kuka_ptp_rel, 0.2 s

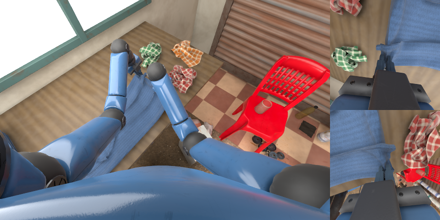R joints -33 27 92 -18 -112 -27, 547 14 896, 24 -18 -95, 76 -58 30, 8. L joints 1 35 79 11 -99 -125, 677 182 896, 24 -18 -95, -76 57 -30, 8. Torso joints 631. Base. Camera 96 3 1538, 47 2 -88, 4 -100 0

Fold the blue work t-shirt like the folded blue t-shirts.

R: PTP_REL {A1 -3.59, A2 -0.29, A3 2.70, A4 -5.33, A5 -1.45, A6 0.43}
R: GRIP(7.5)
L: PTP_REL {A1 2.38, A2 -3.27, A3 7.60, A4 3.61, A5 -0.49, A6 -0.73}
L: GRIP(6.9)
